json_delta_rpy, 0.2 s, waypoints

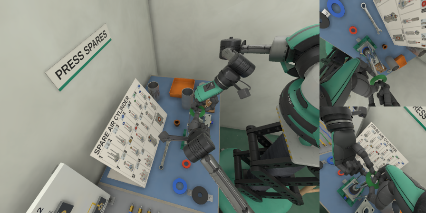R 408 43 238, -1 1 -100, 97 26 -1, 3, tips 18 33 107, 18 58 109, 6 45 63, -10 43 56, -22 42 51. L 428 82 244, 1 -100 -5, 0 -5 100, 12, tips 15 -27 124, 15 -66 125, 7 -43 74, -10 -40 66, -21 -38 60. Base. Camera 426 465 729, 25 -63 -74, -96 -26 -10

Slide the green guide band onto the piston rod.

{"right": {"position": {"x": -0.5, "y": -0.1, "z": -0.4}, "grip": 0.01, "thumb": {"thumb_x": 0.0, "thumb_y": 8.4, "thumb_z": -3.7}, "index": {"index_x": 2.1, "index_y": -10.5, "index_z": -6.2}, "middle": {"middle_x": 0.0, "middle_y": -0.8, "middle_z": 0.5}, "ring": {"ring_x": -0.1, "ring_y": 0.3, "ring_z": -0.1}, "little": {"little_x": 0.4, "little_y": 0.0, "little_z": -0.1}}, "left": {"rotation": {"roll": 0.4, "pitch": -0.1, "yaw": -0.4}, "grip": 0.04, "thumb": {"thumb_x": 0.1, "thumb_y": -6.4, "thumb_z": 0.0}, "index": {"index_x": -0.4, "index_y": 4.9, "index_z": 0.1}, "middle": {"middle_x": 0.0, "middle_y": 0.1, "middle_z": 0.0}, "ring": {"ring_x": -0.1, "ring_y": -0.5, "ring_z": -0.5}, "little": {"little_x": -0.1, "little_y": -0.4, "little_z": -0.6}}, "base": {"forward": -0.2, "left": -0.2, "turn_left": 0.0}}
